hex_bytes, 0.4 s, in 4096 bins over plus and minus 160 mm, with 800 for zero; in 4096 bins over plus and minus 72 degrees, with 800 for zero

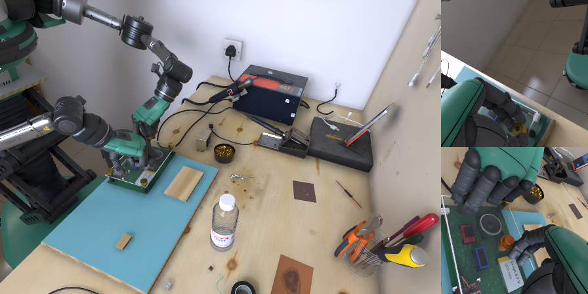R -194 497 492, 0 100 -1, 89 0 46, 47, tips 15 16 124, 24 78 125, 6 78 125, -10 41 65, -22 40 58. L -184 496 623, 1 100 -2, 77 1 63, 9, tips 16 -34 124, 24 -59 126, 6 -57 125, -10 -42 56, -22 -42 51. Base. Camera 558, 5 64 77, 100 -7 0

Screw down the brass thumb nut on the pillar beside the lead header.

8008008008008008007F88008008008008008008008008008008008008008008008008008008087FA807DAC80486181480D7AA8118007C681080080A8167FF809816800800800
